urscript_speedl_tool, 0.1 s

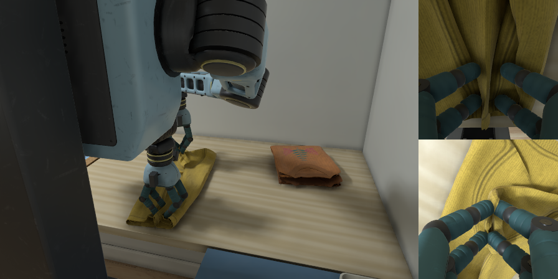R -106 397 908, 0 100 0, 97 0 25, 0, tips 20 -1 129, 19 11 133, -19 6 132, -19 -7 132. L -120 448 641, 0 100 0, 95 0 -30, 18, tips 18 19 128, 19 -15 127, -19 -14 127, -19 15 127. Base. Camera 465, -1 38 93, 100 2 0

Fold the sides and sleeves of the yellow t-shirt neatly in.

speedl(in_tool([0.000, 0.000, 0.000, 0.00, 0.00, 0.00]), a=5) # right
rq_move(255) # right
set_thumb([0.000, 0.000, 0.000]) # right
set_index([0.000, 0.000, 0.000]) # right
set_middle([0.000, 0.000, 0.000]) # right
set_ring([0.000, 0.000, 0.000]) # right
speedl(in_tool([0.000, -0.004, 0.004, 0.00, 0.00, 0.00]), a=5) # left
rq_move(255) # left
set_thumb([0.000, 0.016, 0.019]) # left
set_index([0.000, -0.044, 0.039]) # left
set_middle([0.000, -0.045, 0.041]) # left
set_ring([0.000, 0.046, 0.041]) # left
set_base([0.000, 0.000, 0.00])
